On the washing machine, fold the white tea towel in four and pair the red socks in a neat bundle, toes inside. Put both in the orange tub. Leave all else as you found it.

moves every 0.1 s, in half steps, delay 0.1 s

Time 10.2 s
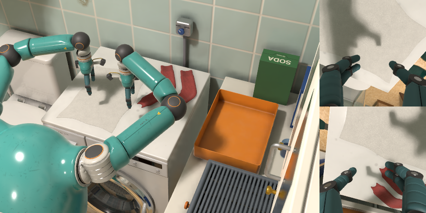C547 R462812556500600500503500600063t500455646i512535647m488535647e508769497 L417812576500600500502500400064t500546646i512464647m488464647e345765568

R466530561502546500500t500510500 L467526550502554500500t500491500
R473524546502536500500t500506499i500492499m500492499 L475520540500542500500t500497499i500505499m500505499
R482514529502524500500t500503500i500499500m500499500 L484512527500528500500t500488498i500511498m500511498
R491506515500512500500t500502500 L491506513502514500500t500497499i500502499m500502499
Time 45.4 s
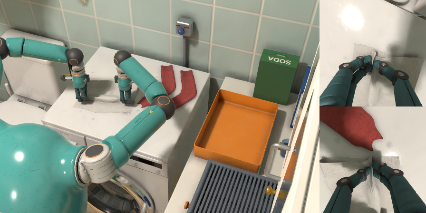C547 R458830570500600500481500402000t500488647i512505648m488506648e499780508 L408831575500600500508500600001t500512647i512491648m488495648e337753566

Rt500531482i500476486m500478487 Lt500491496i500507497m500508497
Rt500533479i500473483m500475485 Lt500479489i500515491m500517492
Ri500473484 Lt500469481i500523486m500525486
R500498500 Lt500467479i500525485m500527484
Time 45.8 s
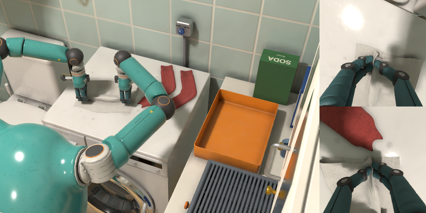C547 R458831570500600500481500402000t500490646i512504648m488505647e499780508 L408832575500600500508500600000t500511646i512494647m488496647e337754566

R500488502m500476486 L500488504t500468480
R503474508 L503472508m500526485
R503464512 L503460512
R501460516502500500500 L503458516
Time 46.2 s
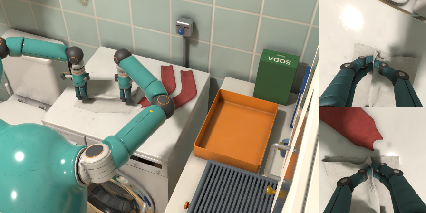C547 R459827571500600500481500402000t500490646i512504648m488505647e498778508 L409828576500600500508500600000t500511646i512494647m488496647e337752565

R504456524506500500500 L504454522506500500500
R506456528510500497500 L506454528510500499500
R504464526510498497500 L506462526510500499500
R504474522508500497500 L506472522508500499500
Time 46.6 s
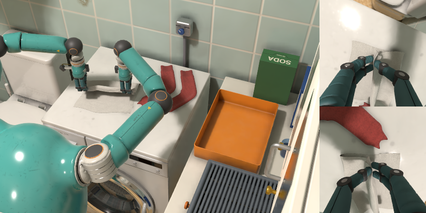C547 R460818576501600505481505402000t500490646i512504648m488505647e495773510 L409818581500600504508495600000t500511646i512494647m488496647e337748564

R503484514 L503484514
hold
hold
hold
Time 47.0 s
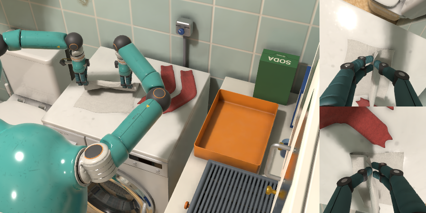C547 R460815578502600507481507402000t500490646i512504648m488505647e495772510 L410815583501600507508493599000t500511646i512494647m488496647e337747564

hold
hold
hold
hold
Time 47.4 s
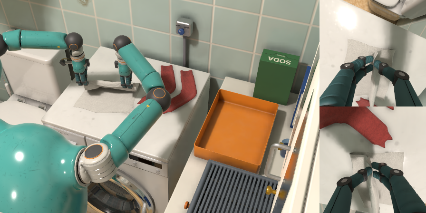C547 R460815578502600507481507402000t500490646i512504648m488505647e495772510 L410815583501600507508493599000t500511646i512494647m488496647e337747564

hold
R500498504 L500498504
R503492520504498500500 L504492524502500500500
R507486540510498499500 L509484545504500500500
R510480557514500497500e475480516 L513478565504500500500e526498498
R511478571516500497500 L516478579506502500500
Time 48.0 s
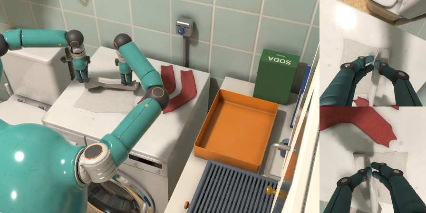C547 R461814583502599510482511402000t500490646i512504648m488505647e493771512 L411813588501600508508491599000t500511646i512494647m488496647e339748564

R514484577518500497500 L516484585508502499500
R514498579520500497500 L516498587510500499500
R514514579522500494500 L516514585512500499500
R514526577522500494500 L516526579514500499500
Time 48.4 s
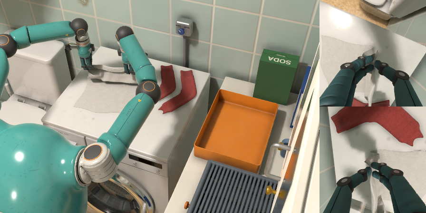C547 R464811599504597523482523404000t500491646i512504648m488505647e485769516 L414810606501599513509487599000t500511646i512494647m488496647e347750564

R513532565518500497500 L513532567512500497500
R510536549514500497500 L510536551508500497500
R507542540512500497500 L509540539508500499500
R504542534508500499500 L506542534
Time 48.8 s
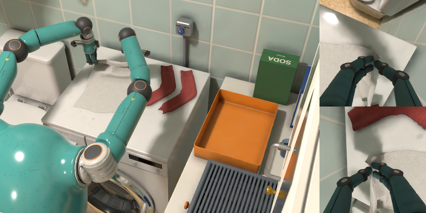C547 R466818614507593535483536408000t500491645i512504648m488505647e475774521 L417818622502598521509479597000t500511646i512494647m488496647e357758565

R506540528506500500500 L506538528504500500500
R504536522506500500500 L504534522504500500500
R501522512 L503520514
R500506504
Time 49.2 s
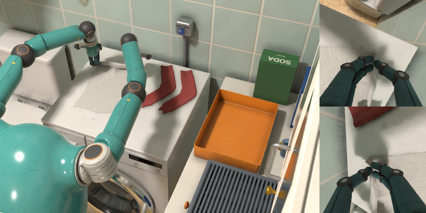C547 R467826620507592539483540410000t500491645i512504648m488505647e471777523 L418826628502597524509476597000t500511646i512494647m488496647e361764565

R500498502502500498500
hold
R500500500 L500500500
hold
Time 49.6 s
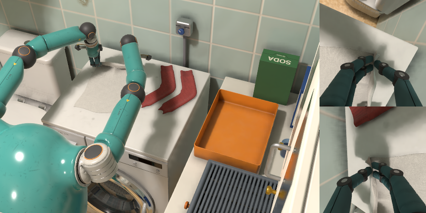C547 R467826620508591540483541410000t500491645i512504648m488505647e471777523 L418826628502597524509476597000t500511646i512494647m488496647e361764565

Rt500530481i500474484 Li500524486m500525485
Rt500519489i500485491m500487492 Lt500479488i500514491m500514491
Rt500496497i500508497m500509498 Lt500502497i500492498m500491498
Rt500480500i500524499m500522500 Lt500519500i500478500m500476500
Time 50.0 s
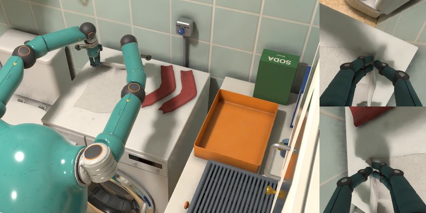C547 R467826620508591540483541410000t500491645i512505648m488506647e471778523 L418826628502597524509476597000t500510645i512493647m488495647e361764565

Rt500476501i500525499m500526500 Lt500523501i500475501m500474500
Ri500520501m500519501 Li500481501m500480501
Rt500492501i500509500m500509500 Lt500507500i500492500m500492500
Rt500498500i500503500m500502500
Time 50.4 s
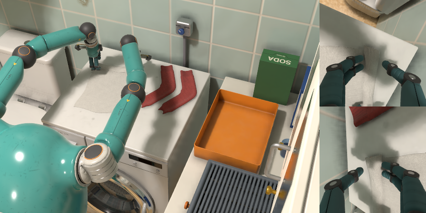C547 R467826620508591540483541410044t500469645i512530646m488530647e471778523 L418826628502597524509476597044t500532646i512470647m488470647e361764565

R500496500 L500498500
R500480502t500501500 L500480502
R502462500 L500462500
R499454490494500502500 L501454488498502500500
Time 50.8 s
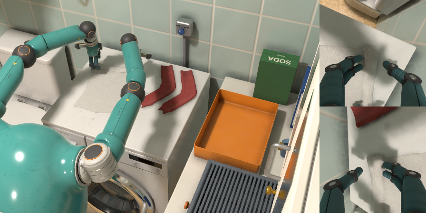C547 R467823621508591540483541410045t500468645i512531646m488531647e470777523 L418823628502597524509476597045t500532645i512469647m488470647e361763565

R500458472488500503500 L498460472496504500500
R494472450474500506500 L498472448490508501500
R493488430462500507500 L499490430486510501500
R489506427460500507500 L497506424480510503500
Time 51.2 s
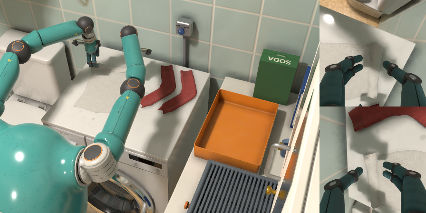C547 R467816612505596528482528406045t500469645i512531646m488531647e471771523 L418816620503598519513481597045t500532645i512469647m488470647e357757564

R491518432464500507500 L495520430478508504500
R494528448474500506500 L496528450480504503500
R496526466484500503500 L498526468486502501500e498506504
R497518482e508502501 L499516484492500501500
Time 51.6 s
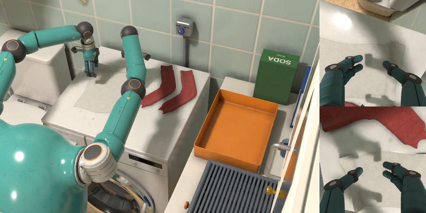C547 R465821598500600505482505402045t500469645i512531646m488531647e472773522 L417821606501600505518495598045t500532645i512469647m488470647e352757565

R498506494496500500500 L498506496
hold
hold
hold
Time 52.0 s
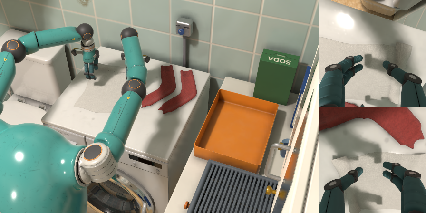C547 R465822598500600503482503402045t500469645i512531646m488531647e472772522 L417822606501600503517496598045t500532645i512469647m488470647e352757565

hold
R500516504 L500518498498500502500
R500532504498498500500 L498538498494500502500
R502540504 L498544500
R502534504 L498536502496502500500
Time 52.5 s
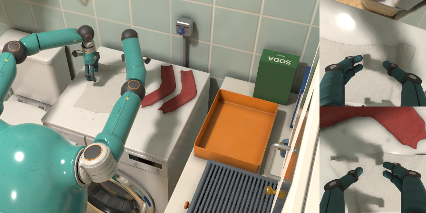C547 R465826598500600502483502402045t500469645i512531646m488531647e470775523 L417827605500600501517499598045t500532645i512469647m488470647e354761566

R500528502 L498530500
R500524500 L500524498500500500500
R500514500 L500514498
L500506500
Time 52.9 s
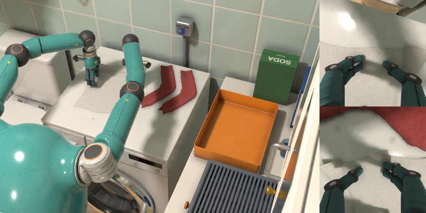C547 R465831598500600502483502402045t500469645i512531646m488530646e470777523 L417832605500600500518500598045t500532645i512469647m488470647e354763566

Ri500500501
hold
Rt500504500i500497501m500497501 Lt500496500i500504500m500504500
R500508502t500505500i500496500m500496500 L500506502t500495500m500505500
R502510502t500505500i500495500m500496500 L500508502t500495500i500505500m500505500
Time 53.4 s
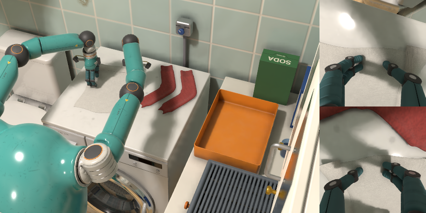C547 R465831598500600502483502402043t500469645i512530646m488529646e469777523 L417832605500600500518500598044t500531645i512470646m488470647e354763566

Rt500505500i500495500m500495500 Lt500495500i500504500m500505500
R502508504t500505500 Lt500495500i500504500m500505500
Rt500505500i500496501m500496501 Lt500495500i500504500m500505500
Rt500505500i500496501m500496501 Lt500495500m500505500
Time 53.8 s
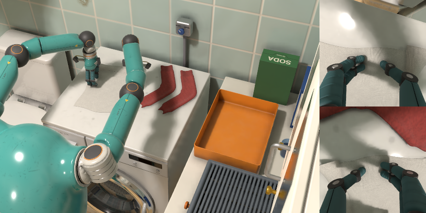C547 R465831598500600502483502402031t500476645i512525646m488525646e469777523 L417832605500600500518500598032t500524645i512474646m488476646e354763566

Rt500505500m500496500 Lt500495500i500504500m500504500
Rt500505500i500496500m500495500 Lt500495500m500504500
Rt500505500i500495500m500496500 Lt500495500i500503501m500504500
Rt500505500m500496500 Lt500495500i500503501m500504500
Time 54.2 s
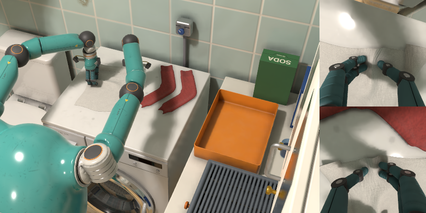C547 R465831598500600502483502402020t500483645i512520646m488519646e469777523 L417833605500600500518500598021t500518645i512479646m488481646e354763566

Rt500505500i500496500m500496500 Lt500495500i500503501m500504501
Rt500505500i500496501m500496501 Lt500495500i500504500m500504500
Rt500505500m500496501 Lt500495500m500504500
R502510500t500506499i500496500m500496500 Lt500495500i500504500m500505500
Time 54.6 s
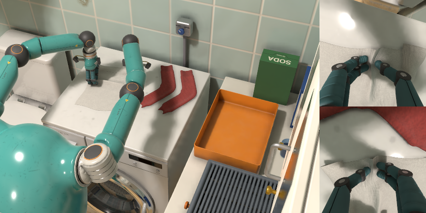C547 R465831598500600502483502402012t500487646i512516646m488516646e470777523 L417832605500600500518500598012t500513645i512482646m488485646e354763566

Rt500501499i500495500m500495500 Lt500495500i500503501
Ri500495500m500495500 L500508502t500495500i500503501m500504500
Ri500495500m500495500 Lt500495500i500503501m500504500
Ri500495500m500495500 Lt500495500i500504501m500505500
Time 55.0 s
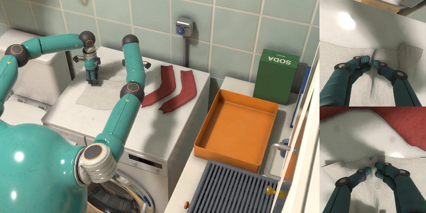C547 R465831598500600502483502402007t500487646i512512646m488511646e470777523 L417832605500600500518500598003t500507646i512486646m488488646e354763566

Rt500501500i500495500m500496500 Lt500495500i500504501m500505500
R502510502i500495500m500496501 Lt500499499i500505500m500501500
Ri500495500m500496500 Li500506500
Ri500495500m500496500 Lt500495498i500502499m500503499
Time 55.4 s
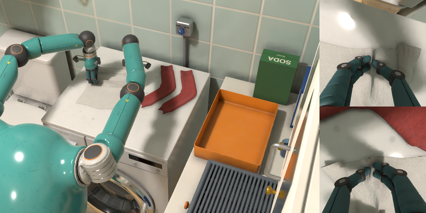C547 R465831598500600503483502402003t500487646i512507647m488506646e470777523 L417832605500600500518500598000t500507647i512490647m488489647e354763566

Ri500499500m500495500 Lt500484493i500509496m500512496
Rt500503499i500499499m500499499 Lt500473485i500517491m500520491
Rt500515493i500490495m500491495 Lt500467478i500524487m500527486
Rt500526486i500481490m500483490
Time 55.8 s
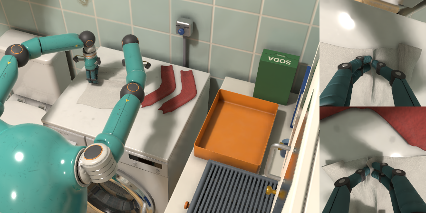C547 R465831598500600502483502402001t500486646i512506646m488503646e470777523 L417832605500600500518500598000t500505646i512491647m488489647e354763566

Rt500531481i500476487m500478487
R502496500t500530482 L498496500m500526487
R502482498 L498480498
R502466494 L498462496
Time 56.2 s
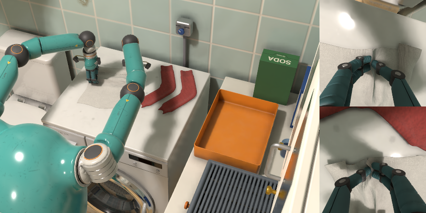C547 R465831598500600502483502402000t500488645i512504646m488504646e471777523 L417832605500600500518500598000t500505646i512491646m488490647e353762566

R499456490 L497450490
R497450486 L497446486
R497452484 L497448484
R497458484 L499456484
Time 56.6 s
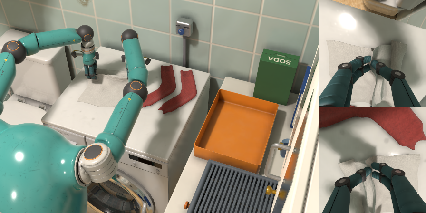C547 R464822596500600502483502402000t500488645i512504646m488504646e474773522 L416823603500600500518500598000t500505646i512491646m488490647e352758566

R497468486 L497468486t500470479
R501482492 L497482490
hold
R500500500
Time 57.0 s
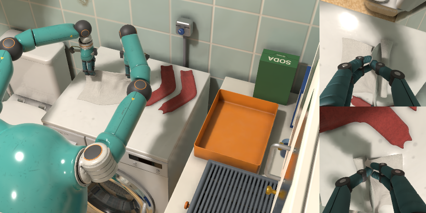C547 R464815594500600502483502402000t500490644i512503645m488503645e477771520 L416815600500600500518500598000t500503646i512491646m488492646e350754565

hold
hold
R497484486498502500500 L493484492500502500500
R490462473498504500500 L489462483498504502500
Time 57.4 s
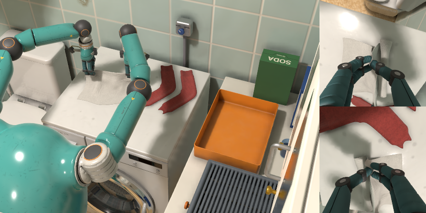C547 R463814593500600502482502402000t500490644i512503645m488503645e478770520 L416814600500600500519500598000t500503646i512491646m488492646e349753565

R485438459498508500500e531468484 L484438471498506502500
R480424447496510500500e531458480 L481426463498506500500
R476418440494510500500e527446478 L477420458496508500500
R473418434494508500500e528432470 L472422450496508502500e467454482
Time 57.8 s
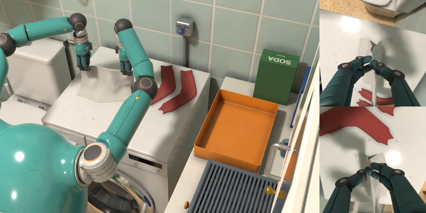C547 R459799582500600500477500403000t500490644i512503645m488503645e484762516 L412799592500600498523502597000t500503646i512491646m488492646e344745563

R468430420494510502500 L468434438496508502500
R463444408494510502500 L467446426496508502500
R461470397494510502500e542442449 L464470416494508502500
R458486393494508502500e544442443 L462484411494508502500
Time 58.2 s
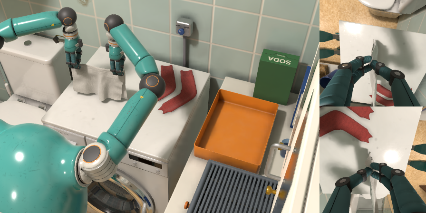C547 R451787564499600497470497405000t500490644i512503645m488503645e493751507 L405788577498600496529505595000t500503646i512491646m488492646e334737559

R456494387494508502500e539468453 L459494405496508500500
R456504387492508503500e534494466 L459504403496506502500
R458496393494508502500e528486466 L461498407496506502500
R461502397494508502500e520488473 L463502408494508502500
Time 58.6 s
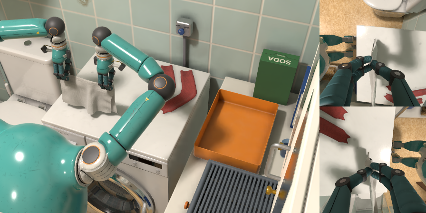C547 R443787543498600494466494406000t500490644i512503645m488503645e498746500 L397787559497600494534506594000t500503646i512491646m488492646e326735557

R465500408492506503500e515490479 L466502418492506503500
R468502420492504503500e509492485 L469504426492502503500
R471502428492502503500e505490488 L471504432492500503500
R471502428492500503500e503490490 L473504432492500503500
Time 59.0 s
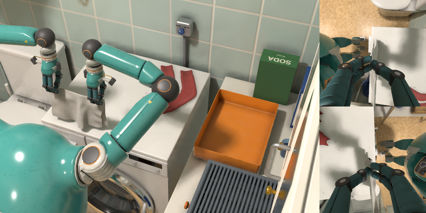C547 R436787524496599490462490408000t500490644i512503645m488503645e502744495 L391787542496599490537511592000t500503646i512491646m488492646e319733554

R473502428492500503500e503490490 L473504432492498503500
R473504430492500505500e501492492 L473504434492498505500
R478504441e502494494 L476504444
R483502457494500502500e500494496 L483504459494500502500
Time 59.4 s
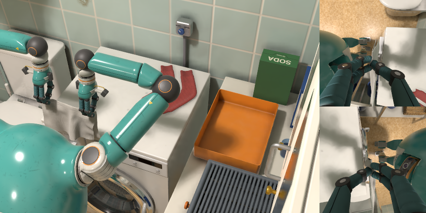C547 R430788509494599486463485408000t500490644i512503645m488503645e502742493 L385787527494599486536516592000t500503646i512491646m488492646e316732552

R490500477 L490504479
Ri500479488 L497502492
R500500498
hold
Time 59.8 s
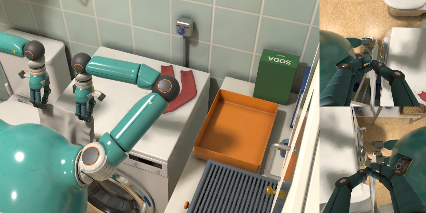C547 R428788505494599484463483409000t500490644i512503645m488503645e502741493 L383788523493598484536517592000t500503646i512491646m488492646e315731552

hold
hold
hold
hold
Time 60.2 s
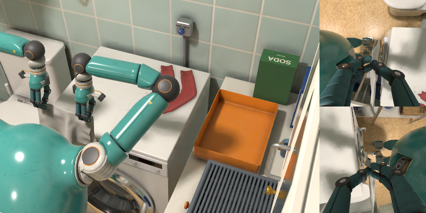C547 R428788505494598484463483409000t500490644i512503645m488503645e502741492 L383788523493598484536518592000t500503646i512491646m488492646e315731552

hold
hold
hold
hold
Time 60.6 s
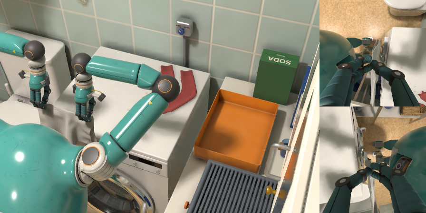C547 R428788505494598484463483409000t500490644i512503645m488503645e502741493 L383788523493598484536518592000t500503646i512491646m488492646e315731552

hold
hold
hold
hold
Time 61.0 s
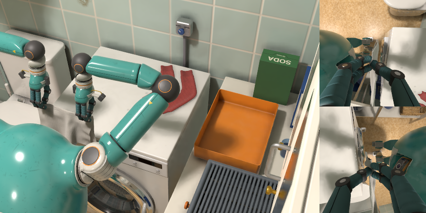C547 R428788505494598484463483409000t500490644i512503645m488503645e502741493 L383788523493598484536518592000t500503646i512491646m488492646e315731552

hold
hold
hold
hold
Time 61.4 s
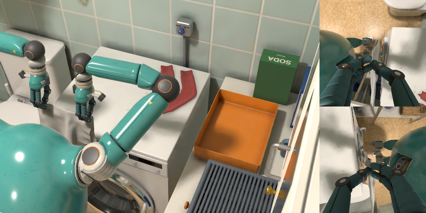C547 R428788505494598484463483409000t500490644i512503645m488503645e502741493 L383788523493598484536518592000t500503646i512491646m488492646e315731552

hold
R502504500 L500504500
R502522498 L500522500
R502544498 L500544502
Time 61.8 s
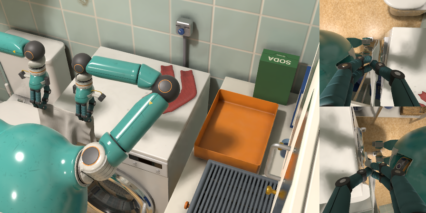C547 R428789505494598484463483409000t500490644i512503645m488503645e502742493 L383789523493598484536517592000t500503646i512491646m488492646e315732552

R504560502 L502560506
R507564510 L505564512e509520515
R516556531496500500500 L514556533498500500500e513522517
R526544552494500502500 L524542556494500502500
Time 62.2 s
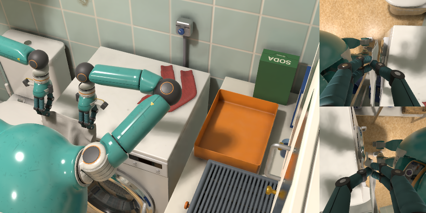C547 R429802508493598483463482409000t500490644i512503645m488503645e504749495 L384801526493598483536518591000t500503646i512491646m488492646e317736555

R531534574492500503500e507532510 L531534576492500503500
R536528584492500503500e503530512 L534528586494500502500
R536528588492500503500e495530518 L536528590494500502500
R536534588492500503500e492536525 L536530590492500503500
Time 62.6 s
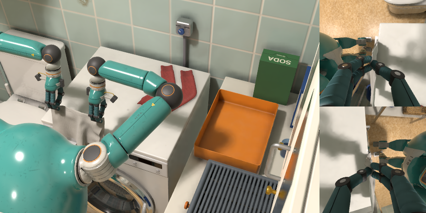C547 R436808525491597477464475410000t500490644i512503645m488503645e504756498 L391808543491597478536524590000t500503646i512491646m488492646e322742560

R538538589490500505500e484536527 L537538592490500505500
R539544591490500505500e478534532 L539542593488500505500
R539544591490500503500 L539544591488500505500
R536542586488500503500 L534544588490500505500
